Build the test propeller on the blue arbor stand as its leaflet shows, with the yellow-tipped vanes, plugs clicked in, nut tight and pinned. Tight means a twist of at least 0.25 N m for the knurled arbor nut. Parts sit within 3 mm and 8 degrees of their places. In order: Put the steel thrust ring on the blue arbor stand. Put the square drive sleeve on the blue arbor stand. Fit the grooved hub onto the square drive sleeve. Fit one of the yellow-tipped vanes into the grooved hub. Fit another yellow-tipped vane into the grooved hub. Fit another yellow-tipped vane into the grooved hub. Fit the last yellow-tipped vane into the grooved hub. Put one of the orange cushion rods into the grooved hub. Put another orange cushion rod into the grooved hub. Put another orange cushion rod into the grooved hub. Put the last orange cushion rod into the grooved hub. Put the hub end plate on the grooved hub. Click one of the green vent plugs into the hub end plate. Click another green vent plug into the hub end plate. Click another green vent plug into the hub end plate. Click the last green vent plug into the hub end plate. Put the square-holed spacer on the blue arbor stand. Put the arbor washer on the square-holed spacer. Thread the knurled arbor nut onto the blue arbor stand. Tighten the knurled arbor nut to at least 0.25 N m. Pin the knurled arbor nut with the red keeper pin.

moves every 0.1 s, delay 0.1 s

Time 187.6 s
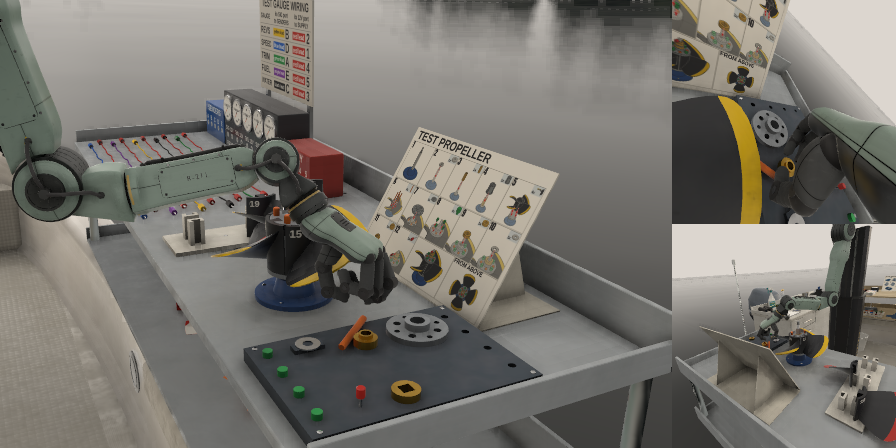C519 R512632521503600491594495466011t522535629i523577630m508552590r487548580e396581521

R500519500
R500513501
R500509500
R500505500
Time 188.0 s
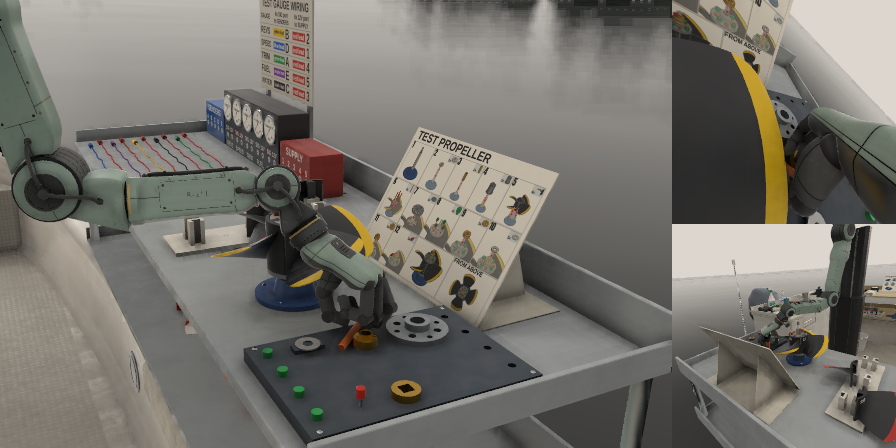C519 R513641520503600491594494465011t522535629i523577630m508552590r487548580e396581521

hold
hold
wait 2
R500501500
R499502500501501502500
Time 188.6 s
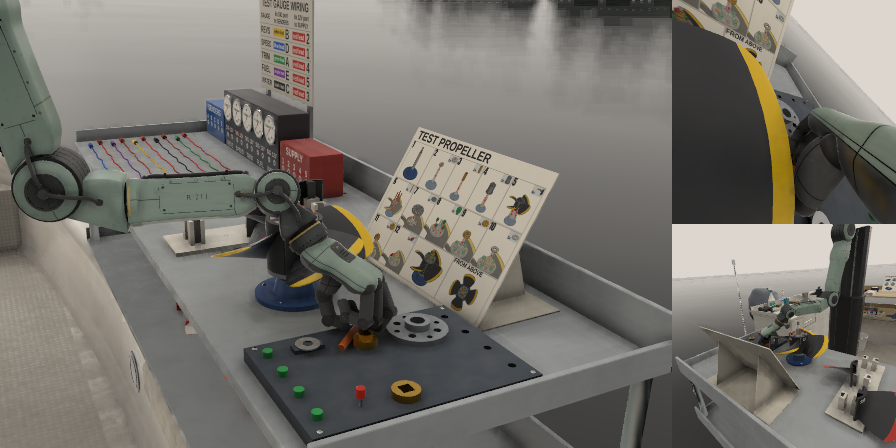C519 R513643520503600492594494466011t522535629i523577630m508552590r487548580e396581521

R499502500501501503500
R499502500
R500502501
hold
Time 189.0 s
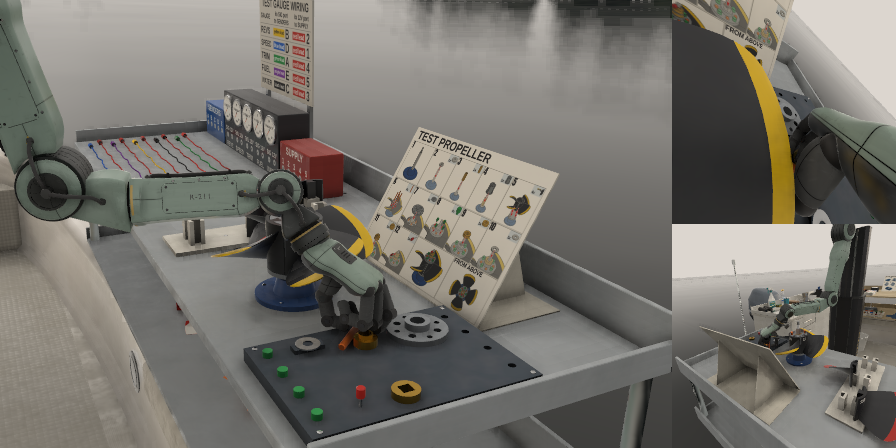C519 R512643520501600492593497465010t522536629i523577630m508552590r487548580e397581521

Rt500499500i500500501
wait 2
R499502500t500503501i500498501
Rt500505500i500496500
Ri500495500
R499502500i500495500
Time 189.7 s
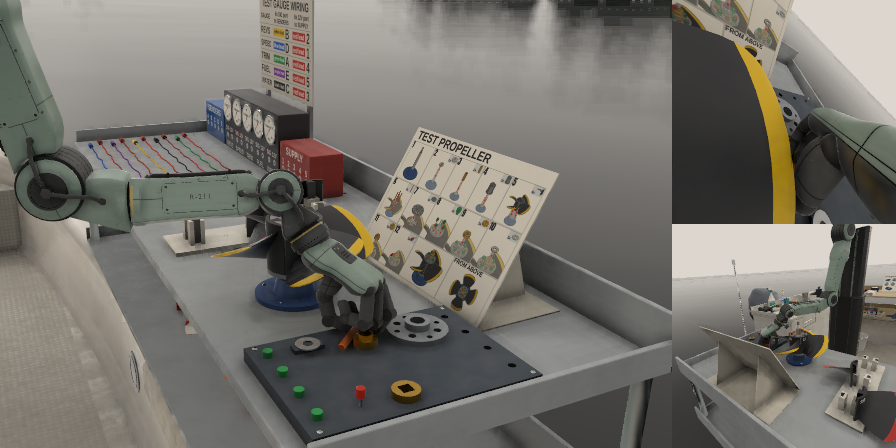C519 R512643521501600492593497465008t522537629i524575630m508552590r487548580e397581521

Ri500496500
Rt500501500i500496500
Rt500502501i500496501
Rt500503500i500496501
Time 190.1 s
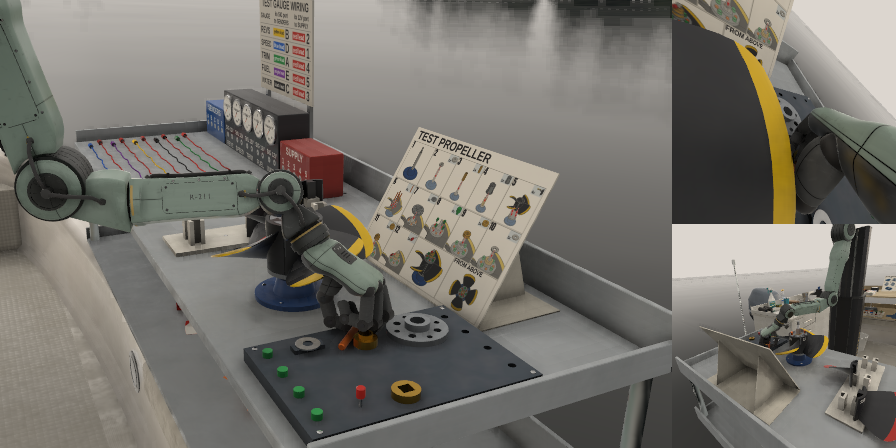C519 R512643521501600492593497465002t522540628i524570630m508552590r487548580e397581521

Rt500501500i500501501
Rt500501499i500499499m500500499r500500499
Rt501503498i501498498m500500496r500500496
hold
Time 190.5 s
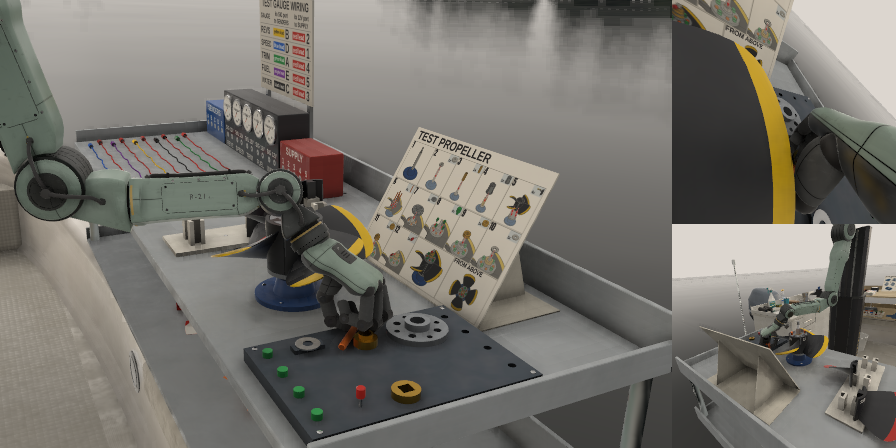C519 R512643521501600492593497465000t522541629i525568630m508552590r487548580e397581521

R500501500i500497499m500500496r500500496
Rt500503499m500500496r500500497
Rm500500496r500500497
R500501500m500500496r500500497
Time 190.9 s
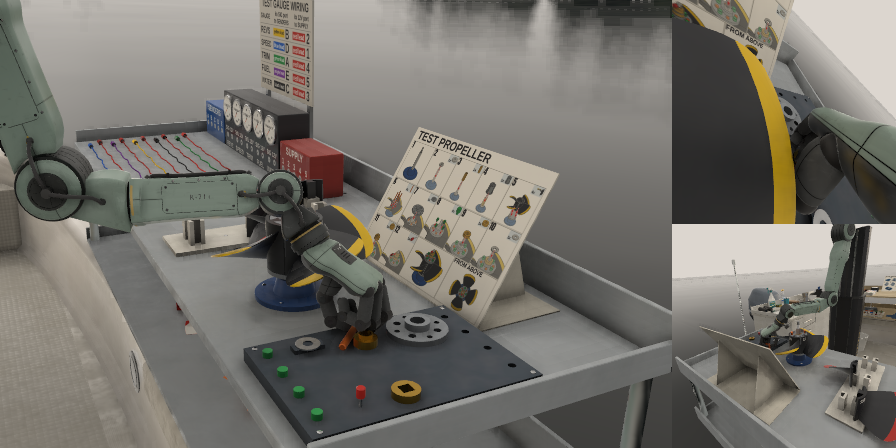C519 R512643521500600492594497465000t522542628i525567629m508552584r487548575e397581521

Rm500500496r500501497
hold
Rm500501497r500501498
hold
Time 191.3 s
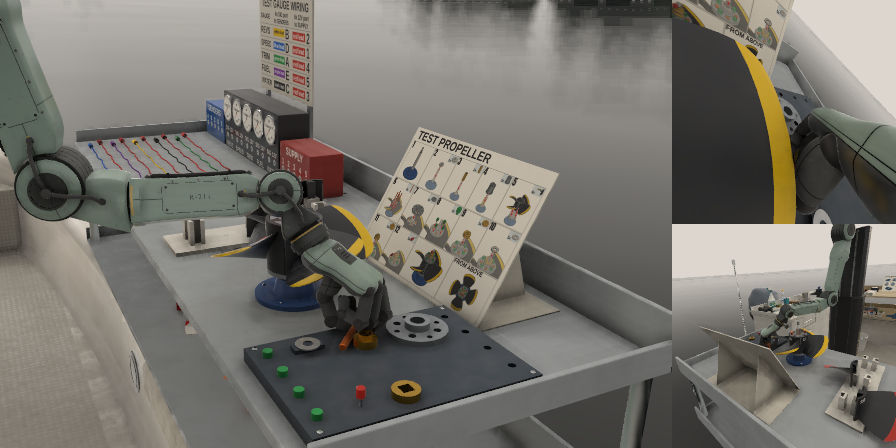C519 R512643521500600492593497465000t522542628i525567629m508552579r487549571e397581521

Rr500501498
hold
R500498500
R500495500
R500492500
R500491500
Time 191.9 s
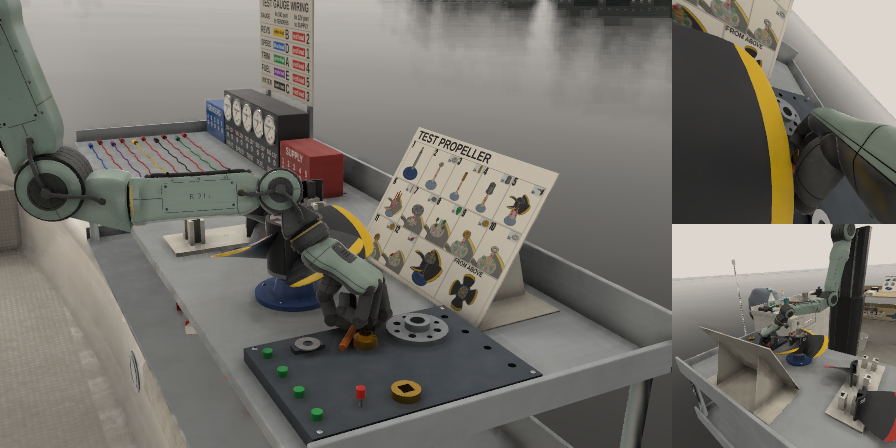C519 R512643521500600492594497465000t522542628i525568630m508553578r486550569e397581521

R500490500
R500491500
R500491500
R501492500
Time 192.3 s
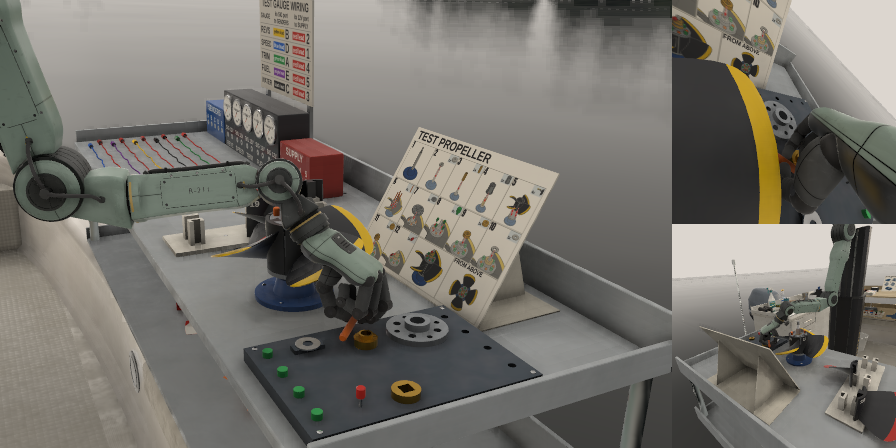C519 R512639521500600492593497465000t522542628i525568630m508553578r486550569e396581521

R501495500
R500497500
hold
hold
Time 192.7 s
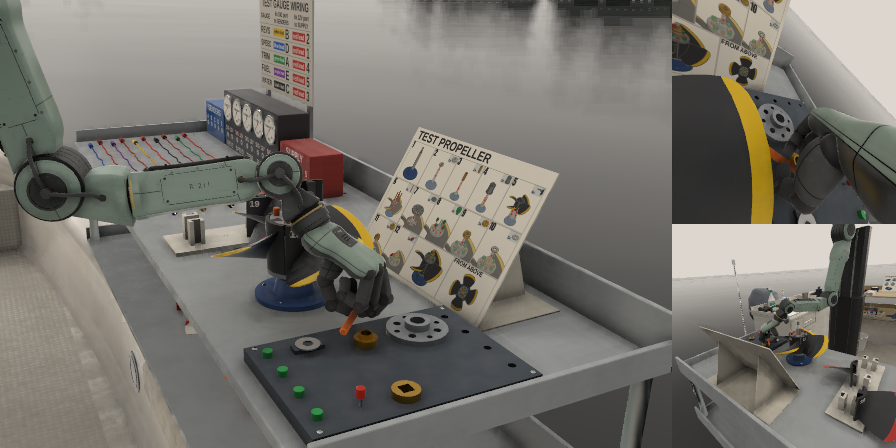C519 R512636521500600492594497465000t522542628i525568630m508553578r486550569e397581521

R502499495500499500500
R503499488500498500500
R503499481500493500500
R501500476500488500500
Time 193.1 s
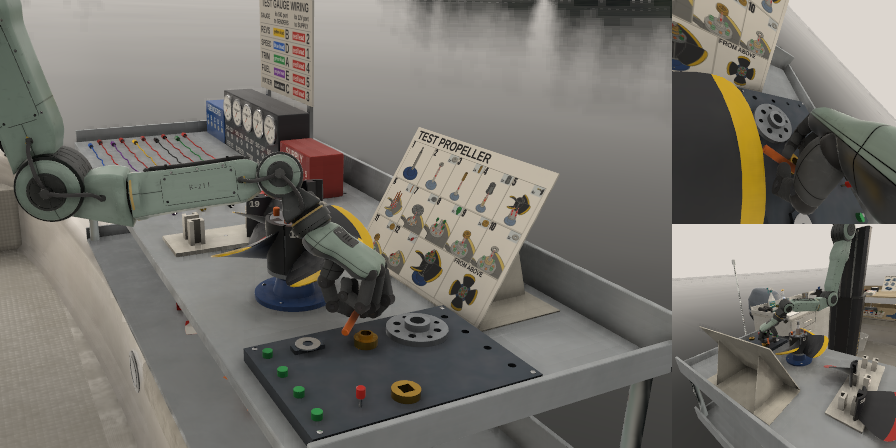C519 R513636518501600492594497466000t522542628i525568630m508553578r486550569e397581521

R500500477500485500500
R499500480500484500500
R498501481500483500500
R498502481500483500500
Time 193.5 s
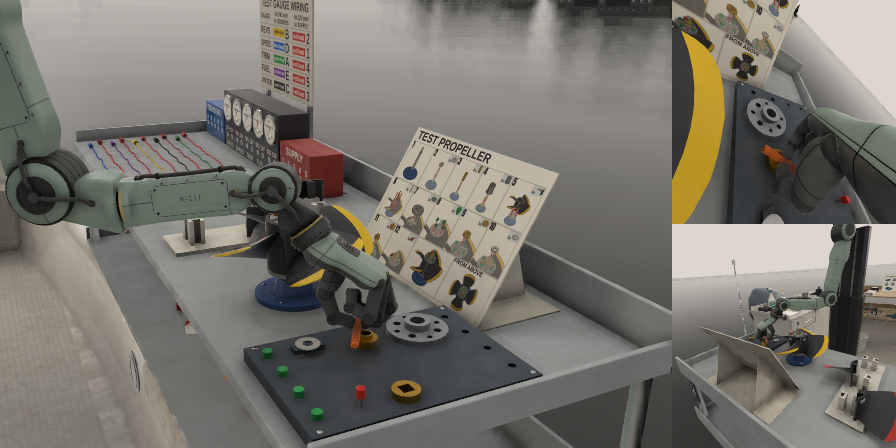C519 R513636509502600493599497487000t522542628i525568630m508553578r486550569e396581517

R498502481500483500500
R498501481500483500500
R498503481501483500500
R498507483501485500500
